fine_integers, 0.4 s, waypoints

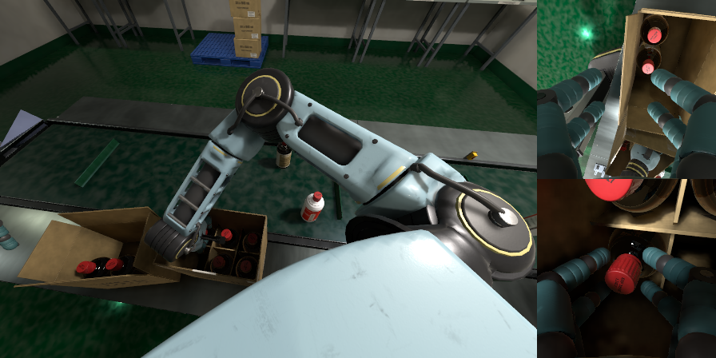R 371 62 922, 34 -9 -94, -73 60 -32, 28, tips 19 -22 131, 19 22 131, -19 23 131, -19 -24 131. L 409 374 1141, -17 1 -99, 93 -34 -17, 44, tips 18 30 131, 19 -30 131, -19 -30 131, -19 30 131. Base. Head -30 56. Camera 114 -32 1483, 48 -28 -83, -50 -87 0
37060,6223,92231,-12469,25596,-3372,2816,1858,-2191,13091,1857,2244,13114,-1857,2255,13090,-1857,-2372,13093,40874,37412,114067,-24785,-17376,2052,4378,1837,2994,13107,1857,-3005,13127,-1857,-3020,13147,-1857,3016,13118,0,0,0,-5221,9765

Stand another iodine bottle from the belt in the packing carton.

37197,6145,92318,-12484,25600,-3353,2288,1863,-1898,12979,1857,1543,12901,-1857,1562,12891,-1857,-1725,12916,40916,37355,114075,-24768,-17368,2044,4443,1837,3046,13101,1857,-3046,13121,-1857,-3028,13143,-1857,3022,13113,8,0,2,-5206,9765
